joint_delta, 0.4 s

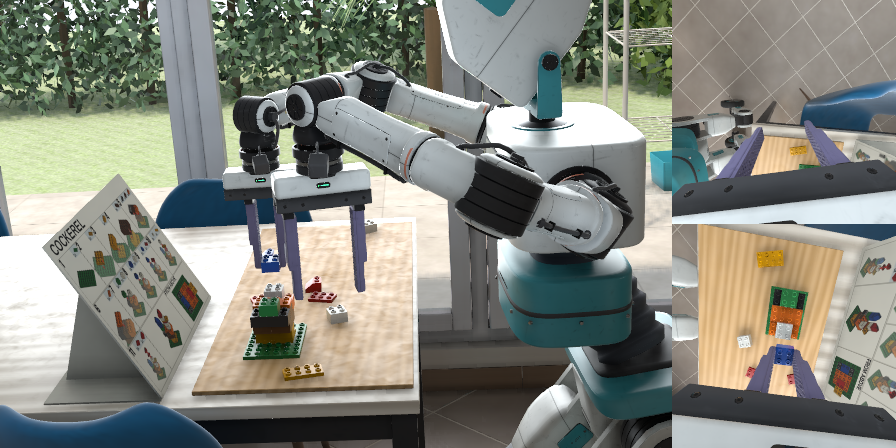R joints 112 15 -104 69 -67 91 -35, 532 -77 137, 0 -1 -100, 100 -6 0, 31. L joints 126 53 -100 99 -66 105 -34, 424 280 220, 0 0 -100, 99 16 0, 76. Torso joints 227. Base. Camera 387 1606 733, 1 -95 -30, -100 1 -7

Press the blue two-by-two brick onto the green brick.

R481365518379505505531490 B500500500
